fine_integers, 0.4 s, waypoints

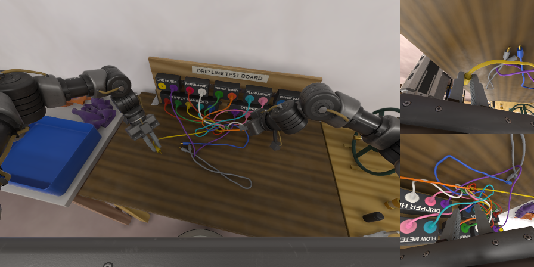R 546 -179 190, 50 34 -80, -57 82 -1, 28. L 482 177 133, -41 -40 -82, 70 -72 0, 14. Base. Head 0 54. Camera 123 -1 723, 58 0 -81, 0 -100 0
54594,-17942,18982,-7542,23951,2438,2783,48220,17745,13285,25912,10558,-8211,1384,0,0,0,-12,9476

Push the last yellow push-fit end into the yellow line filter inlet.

51447,-17096,17577,-10419,23487,3190,2783,51799,18624,14849,22523,15105,-7071,0,-2,0,1,-15,9475
